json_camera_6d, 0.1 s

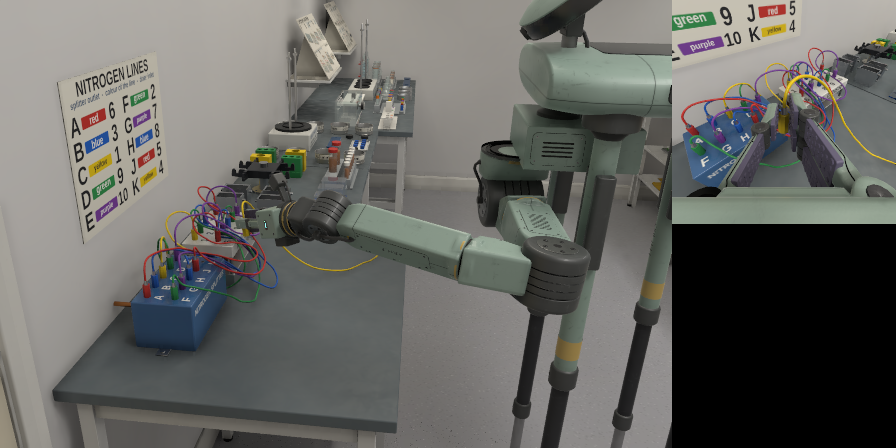R -174 -4 1218, -66 3 75, 73 -22 65, 12. Base. Camera 1443, 1 -92 -38
{"arm": {"position": [-0.174, -0.004, 1.218], "rotation": [-0.189, -0.974, -0.126, 0.726, -0.225, 0.650], "gripper": 0.012}, "base": [0.000, 0.000, 0.000]}

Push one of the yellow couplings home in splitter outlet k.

{"arm": {"position": [-0.216, -0.025, 1.246], "rotation": [-0.112, -0.954, -0.277, 0.621, -0.285, 0.730], "gripper": 0.000}, "base": [0.000, 0.000, 0.000]}
